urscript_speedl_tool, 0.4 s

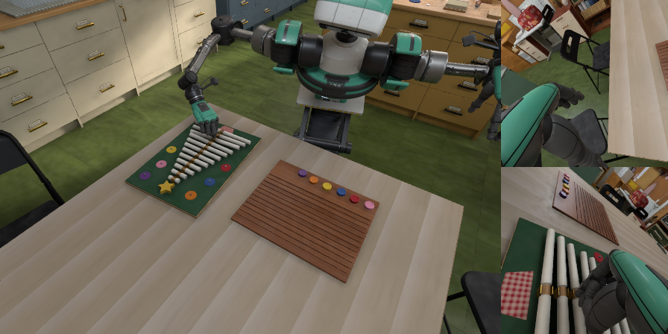R -131 718 900, 9 98 -15, 59 -17 -79, 0, tips 21 44 80, 18 46 124, 6 43 74, -10 40 66, -23 39 60. L 605 442 626, -1 100 0, 8 0 100, 96, tips 15 12 123, 21 -106 124, 4 -106 125, -13 -107 122, -28 -104 102. Base. Camera 760, 1 70 71, 100 -2 0

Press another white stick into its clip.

speedl(in_tool([0.002, 0.002, -0.014, 0.00, 0.00, 0.00]), a=5) # right
rq_move(255) # right
set_thumb([0.000, 0.000, 0.000]) # right
set_index([-0.002, 0.003, 0.000]) # right
set_middle([0.000, 0.000, 0.000]) # right
set_ring([0.000, 0.000, 0.000]) # right
set_little([0.000, 0.000, 0.000]) # right
speedl(in_tool([0.000, 0.000, 0.000, 0.00, 0.00, 0.00]), a=5) # left
rq_move(0) # left
set_thumb([0.000, 0.000, 0.000]) # left
set_index([0.000, 0.000, 0.000]) # left
set_middle([0.000, 0.000, 0.000]) # left
set_ring([0.000, 0.000, 0.000]) # left
set_little([0.000, 0.000, 0.000]) # left
set_base([0.000, 0.000, 0.000])
